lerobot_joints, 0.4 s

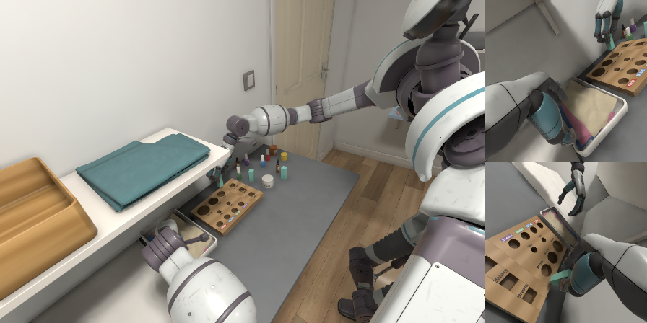R joints 65 45 -51 101 66 -55 -33, 743 -149 109, 27 -5 -96, 35 93 5, 19, tips 21 37 153, 30 76 155, 6 77 154. L joints 52 44 -32 97 67 -53 -19, 764 226 95, 15 -14 -98, -71 67 -20, 74, tips 21 -10 153, 30 -105 155, 5 -105 154. Torso joints 483. Base. Camera 356 604 755, 27 -78 -57, -96 -27 -9
{"right_j1.pos": 65.4, "right_j2.pos": 45.3, "right_j3.pos": -50.9, "right_j4.pos": 101.4, "right_j5.pos": 66.2, "right_j6.pos": -55.1, "right_j7.pos": -33.0, "right_grip.pos": 16, "right_thumb_x.pos": 21.3, "right_thumb_y.pos": 37.1, "right_thumb_z.pos": 153.3, "right_index_x.pos": 30.3, "right_index_y.pos": 75.6, "right_index_z.pos": 154.7, "right_middle_x.pos": 5.8, "right_middle_y.pos": 77.0, "right_middle_z.pos": 154.3, "left_j1.pos": 52.5, "left_j2.pos": 44.2, "left_j3.pos": -32.4, "left_j4.pos": 96.6, "left_j5.pos": 66.8, "left_j6.pos": -52.9, "left_j7.pos": -19.1, "left_grip.pos": 62, "left_thumb_x.pos": 20.9, "left_thumb_y.pos": -10.4, "left_thumb_z.pos": 152.8, "left_index_x.pos": 29.9, "left_index_y.pos": -105.1, "left_index_z.pos": 154.7, "left_middle_x.pos": 5.4, "left_middle_y.pos": -105.2, "left_middle_z.pos": 154.1, "t1.pos": 483.5, "forward.pos": 0.0, "left.pos": 0.0, "turn_left.pos": 0.0}

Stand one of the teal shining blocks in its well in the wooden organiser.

{"right_j1.pos": 61.2, "right_j2.pos": 51.4, "right_j3.pos": -50.3, "right_j4.pos": 107.6, "right_j5.pos": 65.1, "right_j6.pos": -52.2, "right_j7.pos": -29.5, "right_grip.pos": 3, "right_thumb_x.pos": 21.6, "right_thumb_y.pos": 41.3, "right_thumb_z.pos": 152.5, "right_index_x.pos": 30.0, "right_index_y.pos": 72.8, "right_index_z.pos": 153.7, "right_middle_x.pos": 5.8, "right_middle_y.pos": 75.5, "right_middle_z.pos": 153.5, "left_j1.pos": 52.5, "left_j2.pos": 44.2, "left_j3.pos": -32.4, "left_j4.pos": 96.6, "left_j5.pos": 66.7, "left_j6.pos": -52.9, "left_j7.pos": -19.1, "left_grip.pos": 63, "left_thumb_x.pos": 20.9, "left_thumb_y.pos": -10.2, "left_thumb_z.pos": 152.8, "left_index_x.pos": 29.9, "left_index_y.pos": -105.3, "left_index_z.pos": 154.7, "left_middle_x.pos": 5.5, "left_middle_y.pos": -105.5, "left_middle_z.pos": 154.1, "t1.pos": 483.2, "forward.pos": 0.1, "left.pos": 0.0, "turn_left.pos": 0.0}
